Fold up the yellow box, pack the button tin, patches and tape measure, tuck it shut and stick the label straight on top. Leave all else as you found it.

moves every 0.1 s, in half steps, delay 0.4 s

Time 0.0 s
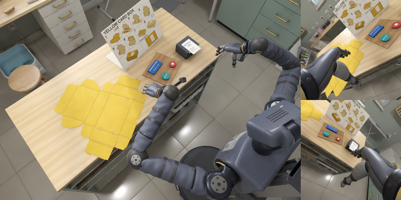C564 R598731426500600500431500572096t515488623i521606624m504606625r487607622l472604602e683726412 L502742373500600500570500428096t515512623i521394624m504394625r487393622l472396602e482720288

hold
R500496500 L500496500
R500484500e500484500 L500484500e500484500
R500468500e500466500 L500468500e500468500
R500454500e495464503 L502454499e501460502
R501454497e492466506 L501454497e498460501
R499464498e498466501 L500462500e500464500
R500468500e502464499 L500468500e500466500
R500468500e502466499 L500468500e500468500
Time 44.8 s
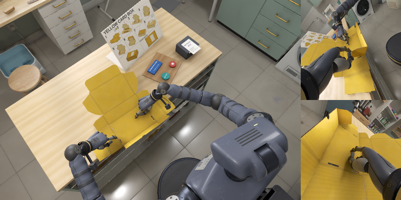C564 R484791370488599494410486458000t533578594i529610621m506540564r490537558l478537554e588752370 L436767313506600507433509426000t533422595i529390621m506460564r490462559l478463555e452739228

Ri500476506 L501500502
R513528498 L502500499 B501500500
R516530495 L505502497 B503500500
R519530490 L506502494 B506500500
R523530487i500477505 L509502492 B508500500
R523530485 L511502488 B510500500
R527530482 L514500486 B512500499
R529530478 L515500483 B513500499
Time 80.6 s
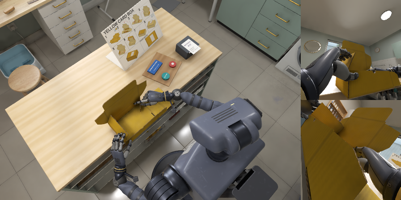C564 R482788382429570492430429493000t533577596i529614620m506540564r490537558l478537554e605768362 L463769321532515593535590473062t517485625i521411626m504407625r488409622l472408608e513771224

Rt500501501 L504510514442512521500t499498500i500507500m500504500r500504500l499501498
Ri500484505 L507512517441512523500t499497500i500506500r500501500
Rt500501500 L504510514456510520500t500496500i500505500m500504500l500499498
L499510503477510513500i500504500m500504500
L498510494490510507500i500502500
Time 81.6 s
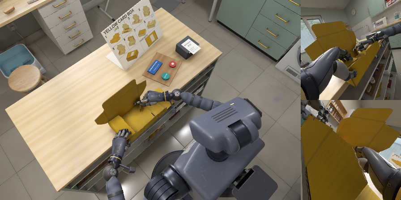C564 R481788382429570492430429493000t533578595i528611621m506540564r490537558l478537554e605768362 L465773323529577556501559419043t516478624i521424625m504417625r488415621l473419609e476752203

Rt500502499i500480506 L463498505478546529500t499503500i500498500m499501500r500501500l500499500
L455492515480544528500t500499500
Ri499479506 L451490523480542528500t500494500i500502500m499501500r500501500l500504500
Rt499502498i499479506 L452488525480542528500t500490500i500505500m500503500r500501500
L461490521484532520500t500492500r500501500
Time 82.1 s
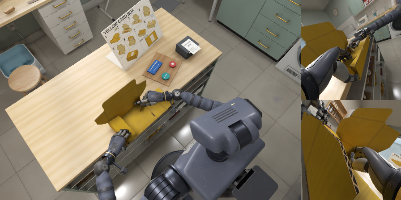C564 R481788382429570492430429493000t533577595i529613620m506540564r490537558l478537554e605768362 L461774321527589537465545417067t515494624i521414625m505411625r488413621l473413610e458746212

L479498512491516508500t500503500i500501500m500505500l500496499
Rt499503498i499479506 Lm499505500
L497504502i499500500m499506499l500497500
Lm500507499
L499506506497500502500t500498500i500503500m500506500r500503500l500503500
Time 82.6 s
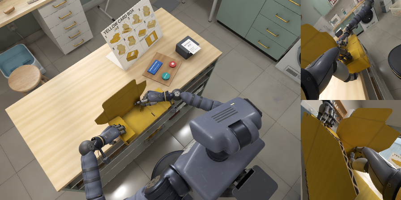C564 R481788382429570492430429494000t533577595i529611621m506540564r490537558l478537554e605768362 L450771325515598515431521431057t515485624i521416625m505411625r488415621l473416610e445743229

Rt499504497 L501508509491500508500
Ri499479506 L503510512488502510500t500495500i500505500r500504500l500504500
L504512514486502512500m500505500r500503500
L504516514486500512500t500495500i500505500m500505500r500505500l500505500
Ri499478506 L503520512486500512500m500504501
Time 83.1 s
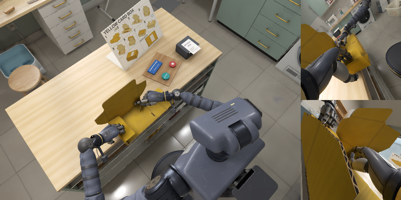C564 R481788382429570492430429493000t533577595i529611621m506540564r490537558l478537554e605768362 L450771325513598513430519431061t515490624i521416625m504413625r488416621l473415609e444742231

Rt500504496 L504526509486500512500t500496500i500505500m499504501r500505500l500504500
Rt500505496 L504532509486500512500t500496500i499504500m499503501l500503500
L500538507488500510500t500496500i499503501m499503502r500505500l500505500
L498544504488500508500t500496500i500502501m500502502
Rt500505495 L494548502488500508500t500496500i500501502m500502502r500505500l500505500
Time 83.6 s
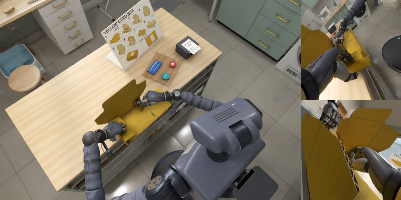C564 R482788382429570492430429493000t532577595i529611621m506540564r490537558l478537554e605768362 L452771327503600504428505430047t515484624i522422625m505422624r488423621l473421609e442742237

Ri499478506 L493554500488500508500t500496500i500500502m500502502
L492560498t500496500i499500502m500501502r500505500l500505500
Rt500505494i499477506 L488564496489500505500t500496500m500501502
L484566491t500501500i500503503m500500503r500505500l500505500
L481568489491500504500m500500503
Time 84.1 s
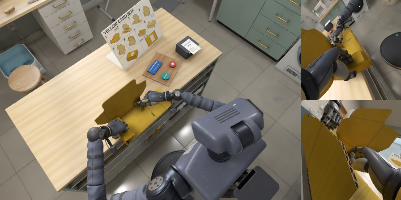C564 R482788382429570492430429494000t533577596i529611621m506540564r490537558l478537554e605768362 L454771329498600501428499430032t515478624i522432623m504431623r488430621l472428609e441742240

L480572487491500501500i500497504r500505500l500505500
L478574486491500501500i499497503m500500503r500505500l500505500
R486508504499500498500 L486508504499500498500r500505500l500505500
Rt500504497i499479506 Lr500505500l500505500
Li500501501m500503501r500505500l500505500
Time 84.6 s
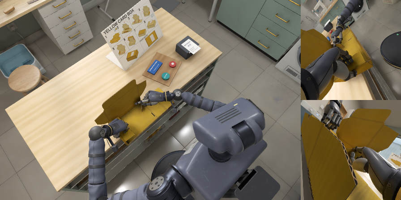C564 R483788382429570492430429494000t533578594i529609621m506540564r490537558l478537554e605768362 L455771330498600502428500430028t515480625i522438622m504437622r488436621l472434609e442743240

R501512502 Li500504500m499503501r500505500l500506500
R504514502t499503498i498482504 Li500504500r500506500l501505500
Li500504500m500504500r500506499
Li500504500m500504500
Ri498484504 Li500504500m500505500r500504499l500501500
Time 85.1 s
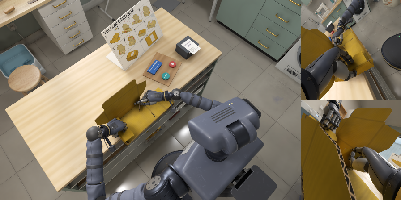C564 R481787382429570492431428494000t533579594i530606623m506540564r490537558l478537554e605768363 L454771331500600503428502430028t515479624i521436625m504436625r488443622l472443609e441743240

Ri498485504 Li500505500
R497512502i498486504 Li500506500m500506500
R496506501501504497500t499503498 Li500507500
R493498504 Li500508499m500507499
R492494513t499504497i498486503 Lm500507499
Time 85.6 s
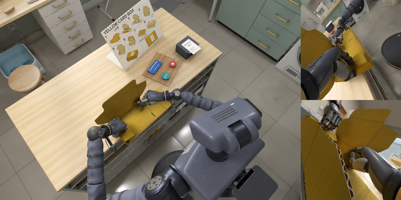C564 R482787382429570492430428494000t533578594i529605623m506540564r490537558l478537554e605768362 L454771331500600503428502431026t515480625i521440626m504439626r487447622l473447609e441743240

R496488519502496499500i498489502 Li500507498m500508499
R507480522501490497500
R523468521499488498500i499495501 Lt500493500i500504499m501505499r500501500l500501500
R545456521500488500500i500498500 Lt501485498i499506498m501504498r500504500l500503500
R549454513499492496500t500499501i501507498e549464535
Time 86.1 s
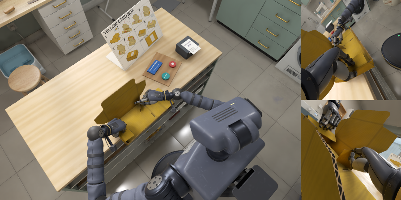C564 R481785383429570493430429494000t532579594i528600625m506540564r490537558l478537554e605767365 L454770331500600503428502430023t515481625i521445627m503441627r487449622l473447609e441743240

R533462502499504488500t500498501i501510498e551450548
R516470492499514484500t501497502i501511497e544444552 Li500506498
R512474485497518485500i501508497e535446549
R512472482498518487500i501505498e523470523
R509468477498520482500e503514483
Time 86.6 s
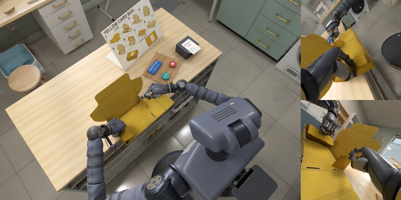C564 R490774388432573487428431489000t532581593i527599625m506540564r490537558l478537554e615758375 L454770331499600502428501430021t515481625i521447626m504443626r487451622l472450609e441743240

R506466477499526477500e479546454
R504466481499530477500
R505466478498536472500
R503466472497544466500
R497472471493552468500
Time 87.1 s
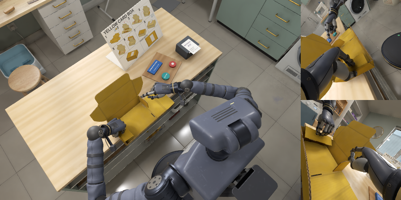C564 R495766383444582498417444503000t533578594i529610621m506540564r490537558l478537554e618756376 L454770331499600502428501430021t515481625i521447626m504443626r487451622l472450609e441743240

R490488471492556474500
R483502471490558478500
R480508470488558479500e386512465
R482508476492544484500e416496493
R488506489499520491500e460492505 L498512497497500499500
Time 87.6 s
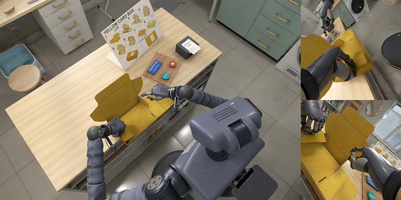C564 R497758376469594511415467540000t533578594i529610621m506540564r490537558l478537554e595769364 L454770331499600502428501430021t515480625i521447626m504443626r487451622l472450609e441743240

R496504498499504496500
hold
hold
hold
hold
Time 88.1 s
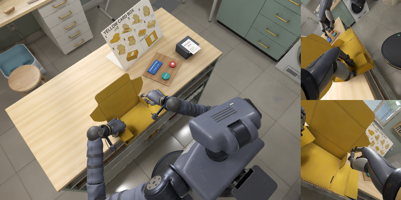C564 R494759371486598514432480571000t533578594i529610621m506540564r490537558l478537554e578769360 L454770331499600503428501430020t515480625i521447626m504443626r487451622l472450609e441743240

R494502499
hold
hold
hold
Rt500498503i500501499m500500501
Rt500481519i498506497m500501514r500499506l501500501
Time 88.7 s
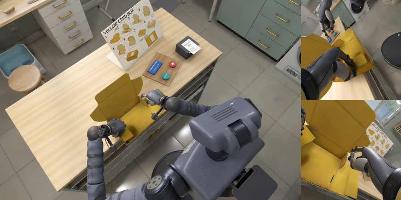C564 R494760371486598513432481571000t533578594i529610621m506540564r490537558l478537554e577769360 L454770331499600502428501430020t515480625i521447626m504443626r487451622l472450609e441743240

Rt495441532i495514491m499520540r499505529l501498515
Rt487406517i493517488m499560548r497538553l497517544
Rt485413495i495513490m499580529r497578543l493562544
R497500499t492443481m499562504r498580515l490587511
Rt498475485m500530494r501549494l493563488
Rt500491493m500514494l499528481
